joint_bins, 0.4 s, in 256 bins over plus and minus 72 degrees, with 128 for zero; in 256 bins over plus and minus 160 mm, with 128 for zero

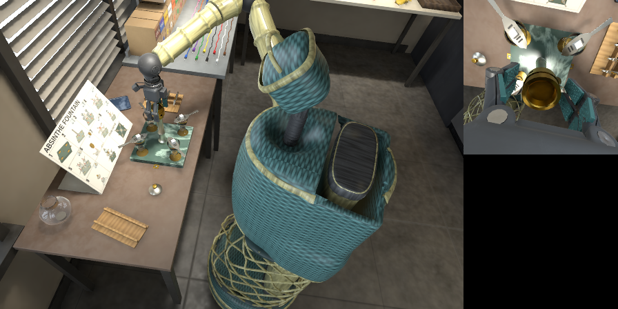R joints 132 40 52 119 114 69 54, 629 -146 990, 0 0 -100, 16 -99 0, 84. Torso joints 571. Base. Camera 34 593 1869, 19 -59 -78, -92 -39 7

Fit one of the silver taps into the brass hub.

130 128 129 128 130 130 127 194 128 128 128 128
